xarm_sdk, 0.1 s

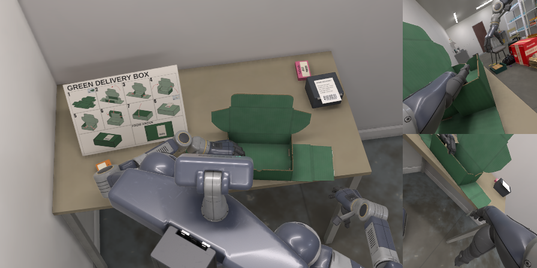R 430 -255 838, 0 1 -100, 65 76 1, 96, tips 15 -12 123, 21 106 124, 4 106 125, -12 107 121, -28 103 103. L 418 153 810, 11 -49 -86, -57 68 -46, 0, tips 54 -104 75, 21 -67 125, 4 -68 125, -13 -68 122, -32 -63 107. Base. Camera -422 -305 2539, 44 31 -84, 52 -85 -5
right.set_servo_cartesian([430.0, -254.9, 837.7, 179.5, -0.2, 139.5])
right.set_gripper_position(850)
right.move_thumb(15.2, -11.9, 123.1)
right.move_index(20.9, 105.5, 124.3)
right.move_middle(4.2, 106.4, 125.4)
right.move_ring(-12.1, 106.7, 121.2)
right.move_little(-27.9, 103.2, 102.9)
left.set_servo_cartesian([418.1, 153.3, 809.9, -151.9, -11.9, -146.6])
left.set_gripper_position(0)
left.move_thumb(53.9, -104.0, 75.1)
left.move_index(21.0, -67.3, 125.3)
left.move_middle(4.0, -67.7, 125.0)
left.move_ring(-12.7, -67.7, 121.5)
left.move_little(-31.7, -63.3, 107.4)
base.move(0.0, 0.0, 0.0)

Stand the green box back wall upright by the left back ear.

right.set_servo_cartesian([430.2, -260.2, 830.8, 179.9, -0.1, 139.9])
right.move_thumb(15.1, -12.1, 123.5)
right.move_index(20.8, 105.5, 124.3)
right.move_middle(4.1, 107.0, 125.3)
right.move_ring(-12.8, 107.5, 121.3)
right.move_little(-28.4, 105.1, 101.1)
left.set_servo_cartesian([415.4, 150.6, 796.7, -151.5, -12.8, -146.8])
left.move_thumb(55.8, -102.9, 75.1)
left.move_index(20.6, -67.3, 125.0)
left.move_middle(3.9, -67.8, 125.0)
left.move_ring(-12.7, -67.6, 121.5)
left.move_little(-32.4, -63.1, 107.6)
base.move(0.1, 0.0, 0.0)
